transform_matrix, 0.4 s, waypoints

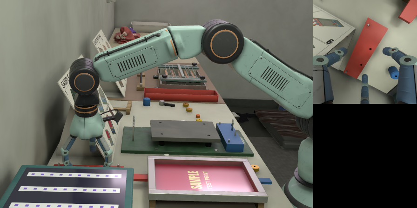R 602 -1 67, -3 -18 -98, 6 98 -18, 96, tips 0 -55 146, 48 28 147, -48 28 147. Base. Camera 475 1034 561, -5 -95 -30, -100 3 5
matrix: -0.998 0.055 -0.026 0.602 0.059 0.983 -0.175 -0.001 0.016 -0.176 -0.984 0.067; gripper: 0.096; thumb: 0.000 -0.055 0.146; index: 0.048 0.028 0.147; middle: -0.048 0.028 0.147
base: 0.000 0.000 0.000

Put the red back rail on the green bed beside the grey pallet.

matrix: -1.000 0.000 -0.012 0.608 0.002 0.984 -0.177 -0.002 0.012 -0.177 -0.984 0.036; thumb: 0.000 -0.056 0.146; index: 0.049 0.028 0.147; middle: -0.049 0.028 0.147
